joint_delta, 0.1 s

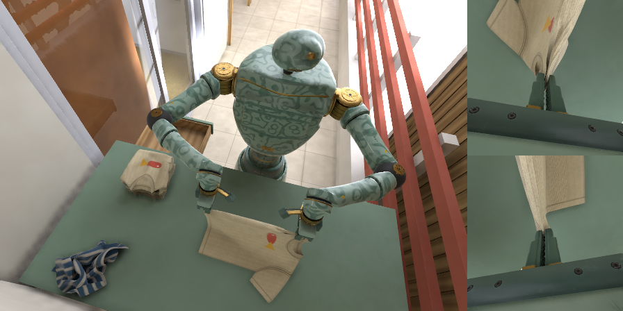R joints 92 38 -87 100 107 -103 5, 540 -168 925, 18 0 -98, 98 0 18, 3. L joints 93 35 -80 95 113 -111 4, 559 169 961, 17 0 -99, -99 1 -17, 5. Torso joints 286. Base. Camera 886 -24 1811, -57 -10 -82, -25 97 5

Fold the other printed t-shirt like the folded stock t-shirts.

R495504500509488506503498 L495503500510488505503498 B500500500
